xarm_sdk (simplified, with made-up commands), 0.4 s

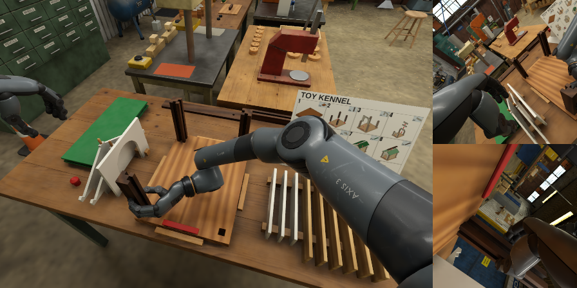R 418 231 130, 24 97 -1, -97 24 -3, 28, tips 17 25 123, 26 69 124, 6 69 124, -15 69 121. L 476 385 382, 0 0 -100, -91 42 0, 48, tips 17 -14 123, 26 -79 125, 6 -79 124, -15 -79 121. Base. Head 0 49. Camera 128 0 701, 66 0 -75, 0 -100 0
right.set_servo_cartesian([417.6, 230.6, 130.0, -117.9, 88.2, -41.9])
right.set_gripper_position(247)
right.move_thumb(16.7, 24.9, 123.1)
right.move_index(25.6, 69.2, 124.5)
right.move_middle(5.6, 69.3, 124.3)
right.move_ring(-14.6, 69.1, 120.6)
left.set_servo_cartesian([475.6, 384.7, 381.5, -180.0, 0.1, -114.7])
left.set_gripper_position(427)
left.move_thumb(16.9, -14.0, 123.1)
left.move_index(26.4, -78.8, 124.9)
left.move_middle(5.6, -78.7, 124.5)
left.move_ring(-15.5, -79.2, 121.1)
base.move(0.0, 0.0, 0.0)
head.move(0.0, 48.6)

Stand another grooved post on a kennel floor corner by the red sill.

right.set_servo_cartesian([417.7, 230.8, 128.9, -120.2, 88.0, -44.3])
right.set_gripper_position(304)
right.move_thumb(16.6, 21.4, 123.3)
right.move_index(25.6, 72.0, 124.8)
right.move_middle(5.6, 72.0, 124.6)
right.move_ring(-14.7, 73.3, 120.8)
left.set_servo_cartesian([475.5, 384.8, 381.6, -180.0, 0.1, -114.7])
left.move_thumb(17.0, -14.1, 123.1)
left.move_index(26.9, -79.6, 124.1)
left.move_middle(5.6, -79.4, 123.8)
left.move_ring(-15.7, -78.8, 121.2)
base.move(0.2, 0.0, 0.0)
